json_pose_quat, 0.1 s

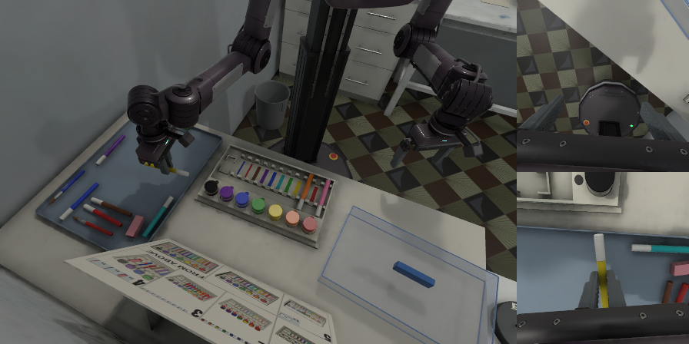R 348 -564 68, 2 -3 -100, 91 -40 3, 11. L 433 94 98, 0 0 -100, 0 -100 0, 110. Base. Camera 813 -396 670, -57 10 -82, 14 99 2
{"right": {"position": [0.348, -0.564, 0.068], "rotation": [0.020, 0.837, 0.546, 0.000], "gripper": 0.011}, "left": {"position": [0.433, 0.094, 0.098], "rotation": [0.001, -1.000, 0.000, 0.001], "gripper": 0.110}, "base": [0.000, 0.000, 0.000]}

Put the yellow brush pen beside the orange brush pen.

{"right": {"position": [0.364, -0.545, 0.073], "rotation": [0.048, 0.723, 0.690, 0.000], "gripper": 0.000}, "left": {"position": [0.434, 0.095, 0.098], "rotation": [0.000, -1.000, 0.000, 0.001]}}
